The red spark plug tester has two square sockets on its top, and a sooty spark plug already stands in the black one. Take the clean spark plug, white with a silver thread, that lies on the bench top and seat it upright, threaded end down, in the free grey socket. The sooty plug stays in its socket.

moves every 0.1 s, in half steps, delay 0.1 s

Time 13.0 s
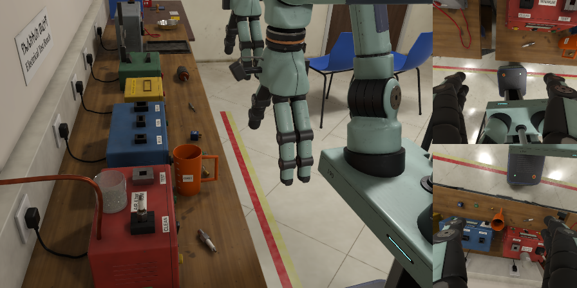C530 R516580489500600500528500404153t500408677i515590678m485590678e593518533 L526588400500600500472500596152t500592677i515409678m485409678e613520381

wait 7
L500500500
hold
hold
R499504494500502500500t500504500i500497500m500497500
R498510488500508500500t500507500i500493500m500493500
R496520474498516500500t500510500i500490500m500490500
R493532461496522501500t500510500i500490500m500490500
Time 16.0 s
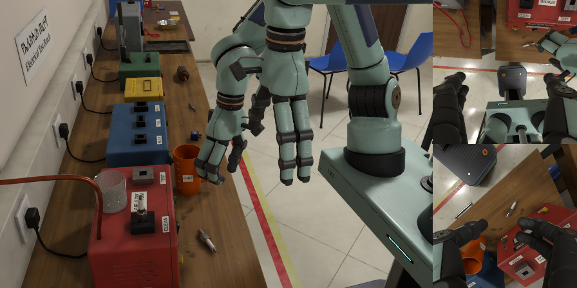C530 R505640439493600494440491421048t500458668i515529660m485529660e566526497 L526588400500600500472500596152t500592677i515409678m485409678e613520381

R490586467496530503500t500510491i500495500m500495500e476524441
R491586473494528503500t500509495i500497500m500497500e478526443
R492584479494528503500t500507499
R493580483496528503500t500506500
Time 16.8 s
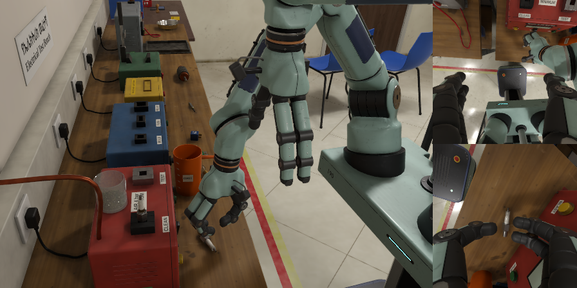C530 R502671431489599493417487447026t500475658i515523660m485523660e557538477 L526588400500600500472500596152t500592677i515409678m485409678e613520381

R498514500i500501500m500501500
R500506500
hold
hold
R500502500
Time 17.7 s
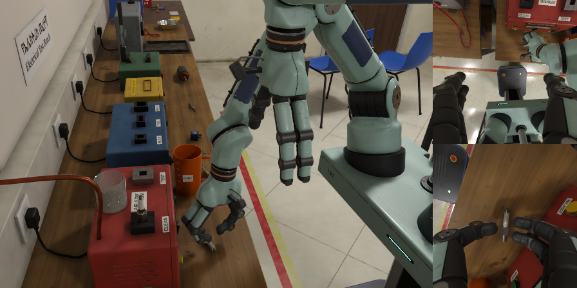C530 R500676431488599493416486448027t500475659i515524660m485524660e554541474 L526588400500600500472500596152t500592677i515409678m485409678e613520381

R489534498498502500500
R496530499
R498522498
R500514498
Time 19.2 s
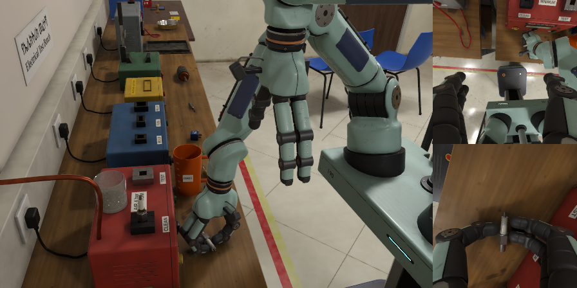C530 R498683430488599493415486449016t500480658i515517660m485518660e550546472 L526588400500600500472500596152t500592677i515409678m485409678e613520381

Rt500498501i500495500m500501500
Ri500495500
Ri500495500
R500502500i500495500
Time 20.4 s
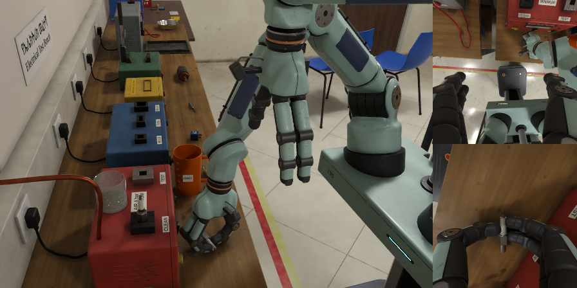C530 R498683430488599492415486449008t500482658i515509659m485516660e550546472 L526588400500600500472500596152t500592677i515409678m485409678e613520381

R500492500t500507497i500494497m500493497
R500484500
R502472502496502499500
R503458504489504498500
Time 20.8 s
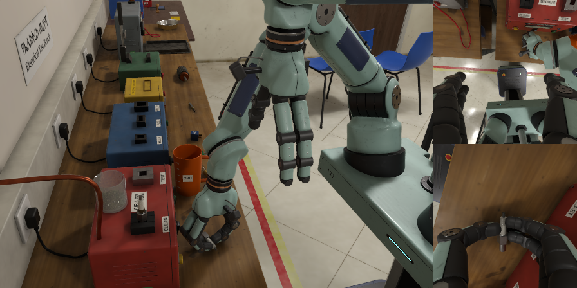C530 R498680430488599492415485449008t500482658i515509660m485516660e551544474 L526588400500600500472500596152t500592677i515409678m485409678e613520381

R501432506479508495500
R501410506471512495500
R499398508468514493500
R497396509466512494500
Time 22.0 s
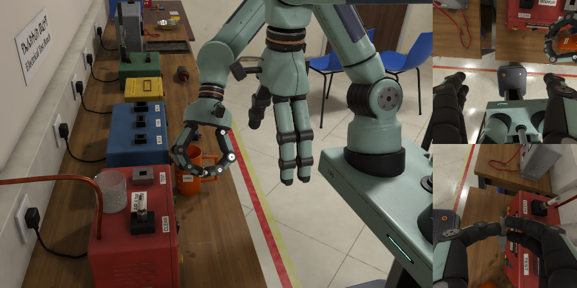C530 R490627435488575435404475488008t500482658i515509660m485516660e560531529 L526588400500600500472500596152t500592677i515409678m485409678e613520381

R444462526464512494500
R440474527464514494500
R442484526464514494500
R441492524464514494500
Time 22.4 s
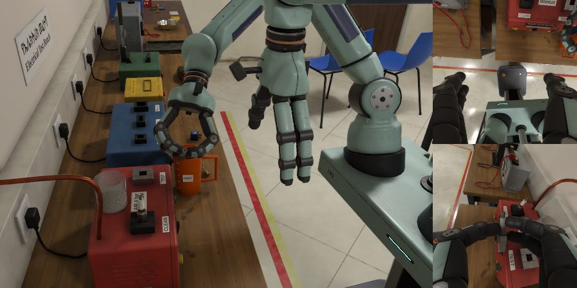C530 R478619440485557420402479504008t500482658i515509660m485516660e555538539 L526588400500600500472500596152t500592677i515409678m485409678e613520381

R443500524464514494500
R445506524464514494500
R449510523464514494500
R453510520464514494500
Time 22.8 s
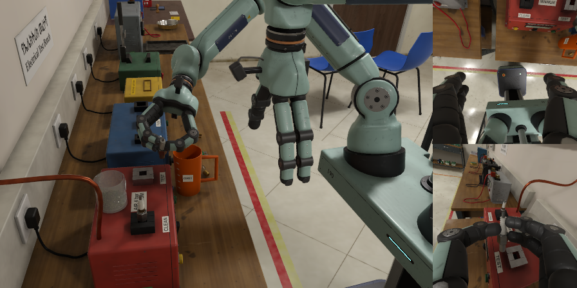C530 R466619445478537410403486518008t500482658i515509660m485516660e547550548 L526588400500600500472500596152t500592677i515409678m485409678e613520381

R460512517464514494500
R466512514464514494500
R473514511466514494500
R481516509469512495500e477568532
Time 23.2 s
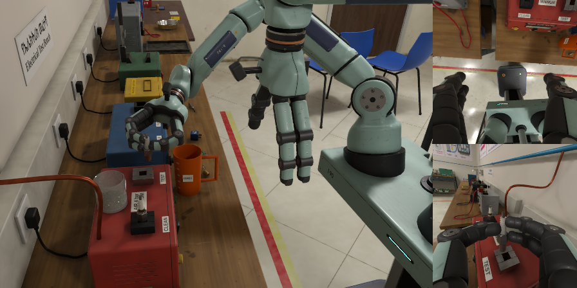C530 R458620448470514406405497530008t500482658i515509660m485516660e541565557 L526588400500600500472500596152t500592677i515409678m485409678e613520381

R489516506475510496500
R492516503483506497500
R498514500490504500500
R500512498496502501500
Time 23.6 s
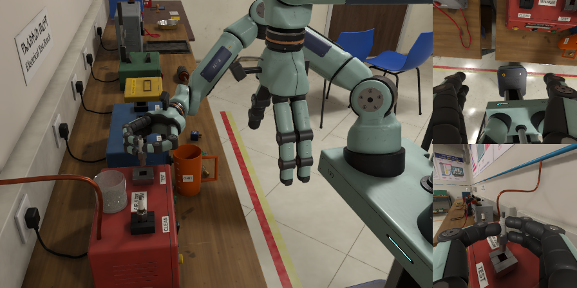C530 R455623449465500406407505535008t500482658i515509660m485516660e538574561 L526588400500600500472500596152t500592677i515409678m485409678e613520381

hold
R500504500
hold
hold
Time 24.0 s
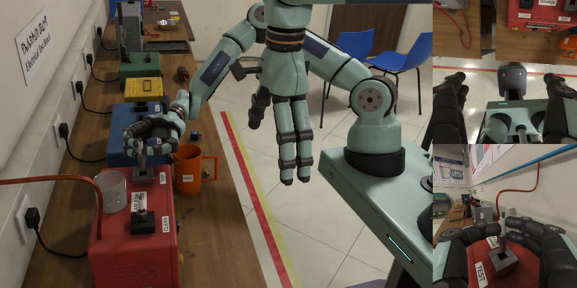C530 R455625449464499407407505536008t500482658i515509660m485516660e537575561 L526588400500600500472500596152t500592677i515409678m485409678e613520381

Ri500495498m500492496
hold
hold
R502502500
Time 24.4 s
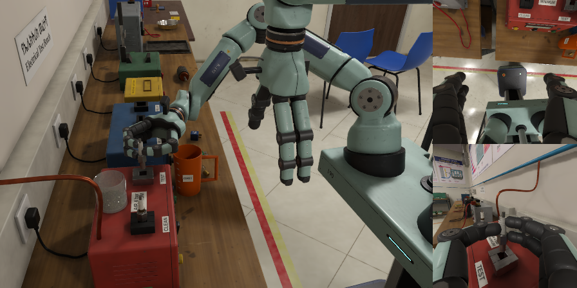C530 R455625449464499407407505536008t500482658i515509660m485515660e537575561 L526588400500600500472500596152t500592677i515409678m485409678e613520381

R502506498500500502500
R500510498
R500510498
R500506500502500500500
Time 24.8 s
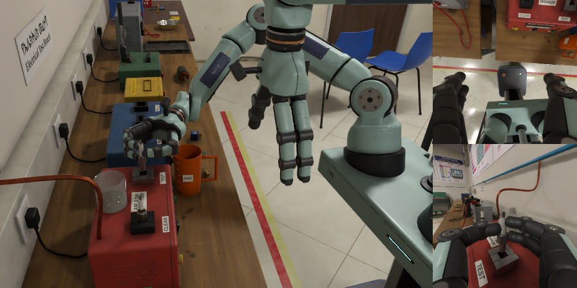C530 R455627449464499407407504536008t500482658i515509660m485515660e537577561 L526588400500600500472500596152t500592677i515409678m485409678e613520381

hold
hold
R500500500
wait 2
R500504498
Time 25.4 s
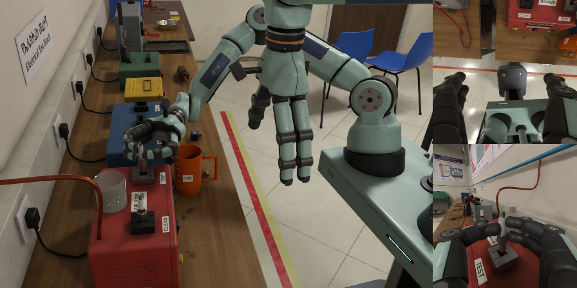C530 R455627449464500407407504536008t500482658i515509660m485515660e537577561 L526588400500600500472500596152t500592677i515409678m485409678e613520381

R500508498
R500508498
R500508500
R500512500
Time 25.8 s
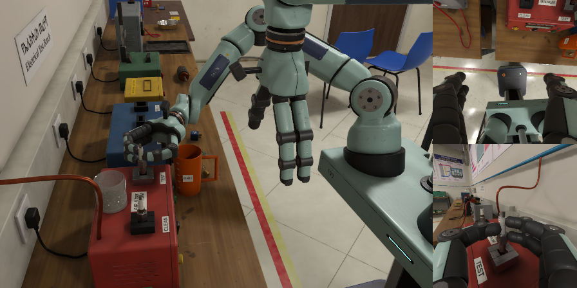C530 R455629449464500407407504536008t500482658i515509660m485515660e536578561 L526588400500600500472500596152t500592677i515409678m485409678e613520381

R500516500
R500520500
R500520500
R500516500
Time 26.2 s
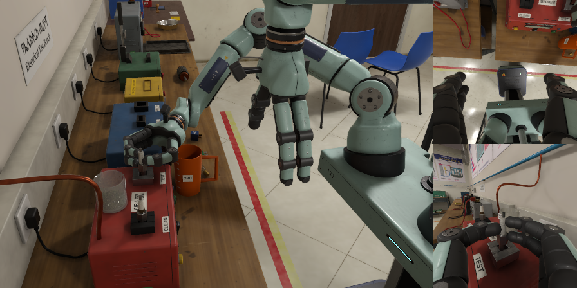C530 R455632449464500407407504536008t500482658i515509660m485515660e535581561 L526588400500600500472500596152t500592677i515409678m485409678e613520381

R500510500
hold
hold
hold
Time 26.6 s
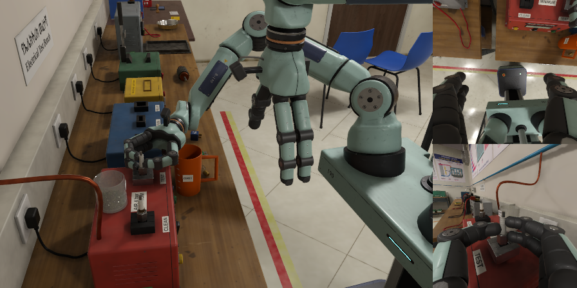C530 R455633449464500407407504536008t500482658i515509660m485515660e535582561 L526588400500600500472500596152t500592677i515409678m485409678e613520381

R500502500t500504499i500497499m500496498
R500500500t500501500i500499500m500499500
Rt500499500i500501500m500501500
hold
Rt500499499i500501499m500501499
R500498500t500499499i500502499m500501499
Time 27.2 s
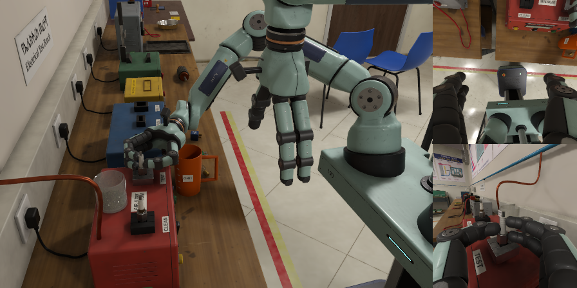C530 R455633449464500407407504536011t500481659i515510660m485517661e535582561 L526588400500600500472500596152t500592677i515409678m485409678e613520381

Rt500495500i500505500m500505500
Rt500491500i500512500m500508500
Rt500490500i500515500m500510500
Rt500492500i500514500m500508500
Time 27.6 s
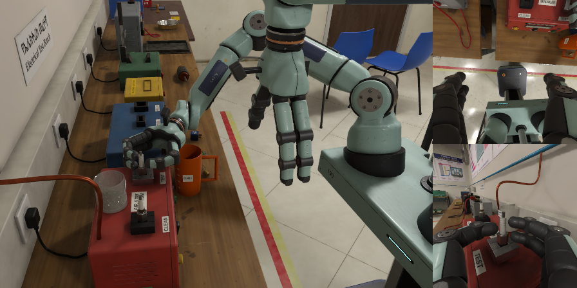C530 R455633449464500407407504536028t500472658i515520660m485524660e535581561 L526588400500600500472500596152t500592677i515409678m485409678e613520381

R503498506t500497501m500504500
R507498515i500504500
R511496529t500501500
R515492542
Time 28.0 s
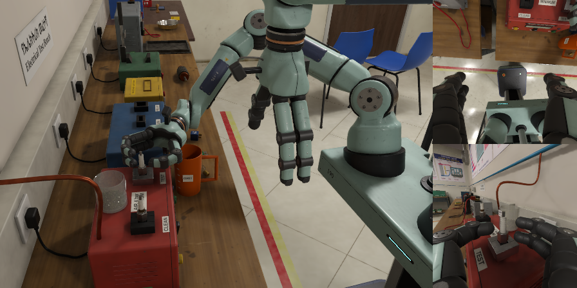C530 R456633452464500407407504536037t500469659i515528660m485528661e536580563 L526588400500600500472500596152t500592677i515409678m485409678e613520381

R521484553
R525478561
R525470565
R525466563
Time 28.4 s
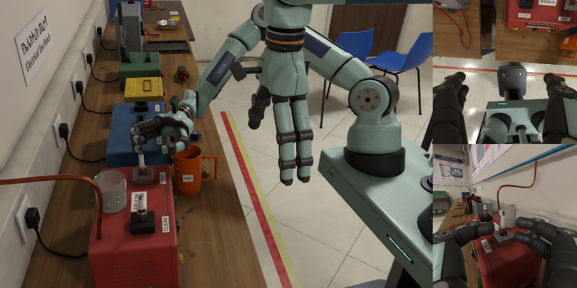C530 R461628464463500407407504537036t500470658i515529660m485528660e544573569 L526588400500600500472500596152t500592677i515409678m485409678e613520381

R519468550
R512476533
R504488513
hold
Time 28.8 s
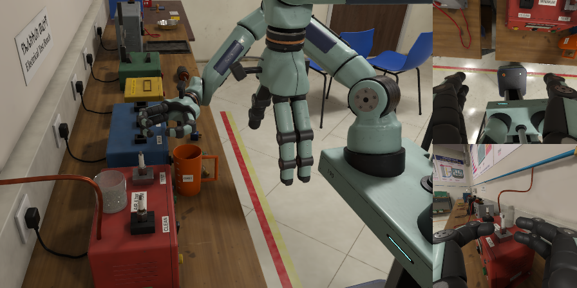C530 R464623472464500407407504536036t500470658i515529660m485528660e550568571 L526588400500600500472500596152t500592677i515409678m485409678e613520381

R500500500
hold
hold
hold
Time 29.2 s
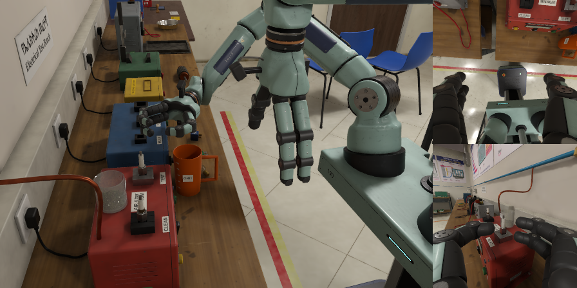C530 R464623472464500407407504536036t500470658i515529660m485528660e550568571 L526588400500600500472500596152t500592677i515409678m485409678e613520381

hold
hold
hold
hold
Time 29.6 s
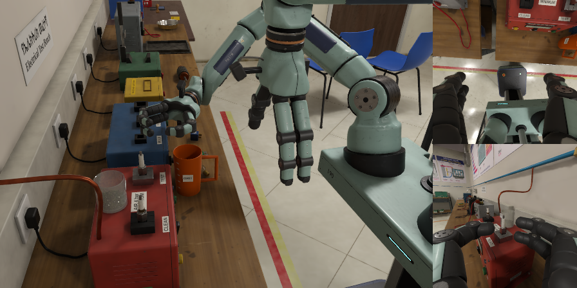C530 R464623472464500407407504536036t500470658i515529660m485528660e550568571 L526588400500600500472500596152t500592677i515409678m485409678e613520381

done
